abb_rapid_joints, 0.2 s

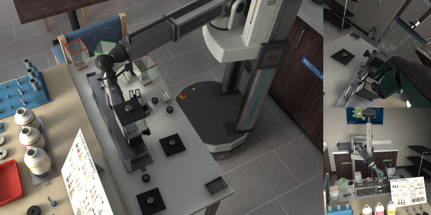R joints -27 87 212 36 -80 -75, 622 417 217, -6 -2 -100, -16 99 -1, 7, tips 15 37 121, 24 59 122, 6 59 122, -8 30 72, -18 31 64. Torso joints 689. Base. Camera 566 1255 1322, -9 -59 -80, -99 16 -1
MoveAbsJ [-26.7,87.3,212.0,36.4,-80.2,-75.2], vmax, fine, tool0;
g_MoveTo 6.9;
Set_thumb [14.8,37.1,121.0];
Set_index [23.6,58.7,122.1];
Set_middle [5.8,59.5,122.5];
Set_ring [-8.0,30.0,71.9];
Set_little [-17.8,30.7,64.2];
Set_torso [689.4];
Set_base [0.0,0.0,0.0];

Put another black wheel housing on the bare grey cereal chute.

MoveAbsJ [-26.2,88.9,203.7,36.1,-81.5,-74.7], vmax, fine, tool0;
g_MoveTo 9.2;
Set_thumb [14.8,35.1,122.1];
Set_index [23.6,60.3,122.5];
Set_middle [5.8,60.6,123.0];
Set_ring [-8.6,30.7,74.2];
Set_little [-17.7,31.4,65.6];
